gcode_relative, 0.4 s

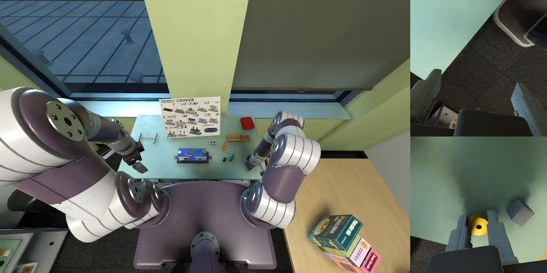R 324 -297 27, 0 0 -100, 50 -87 0, 24. L 243 285 348, 0 0 -100, -87 -49 0, 94. Base. Head 0 58. Camera 11 -1 915, 53 0 -85, 0 -100 0

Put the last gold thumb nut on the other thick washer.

T1 G91 G1 X7.7 Y42.5 Z47.1 A-0.1 B0.2 C11.8 S0.0
T2 G91 G1 X0.0 Y-0.4 Z0.1
